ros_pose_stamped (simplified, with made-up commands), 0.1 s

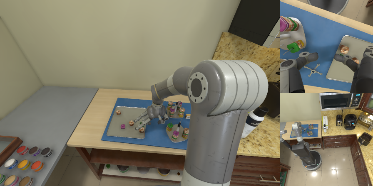R 511 39 96, 0 3 -100, -10 99 3, 46, tips 0 -36 158, 30 122 160, 0 33 160, -30 124 158. Base. Head -2 39. Camera 26 153 754, 78 -3 -63, -4 -100 0
pose: {position: {x: 0.5112, y: 0.0388, z: 0.0955}, orientation: {x: 0.052, y: -0.999, z: -0.013, w: 0.000}}
gripper: {position: 0.0456}
thumb: {thumb_x: 0.0000, thumb_y: -0.0357, thumb_z: 0.1579}
index: {index_x: 0.0303, index_y: 0.1219, index_z: 0.1596}
middle: {middle_x: 0.0000, middle_y: 0.0332, middle_z: 0.1603}
ring: {ring_x: -0.0303, ring_y: 0.1237, ring_z: 0.1579}
base: {forward: 0.0000, left: 0.0000, turn_left: 0.000}
head: {pan: -0.036, tilt: 0.675}

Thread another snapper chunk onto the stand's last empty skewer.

pose: {position: {x: 0.5098, y: 0.0867, z: 0.0801}, orientation: {x: -0.006, y: -1.000, z: -0.020, w: 0.000}}
gripper: {position: 0.0455}
thumb: {thumb_x: 0.0000, thumb_y: -0.0351, thumb_z: 0.1580}
index: {index_x: 0.0303, index_y: 0.1258, index_z: 0.1561}
middle: {middle_x: 0.0000, middle_y: 0.0336, middle_z: 0.1602}
ring: {ring_x: -0.0303, ring_y: 0.1242, ring_z: 0.1577}
base: {forward: 0.0001, left: 0.0000, turn_left: 0.000}
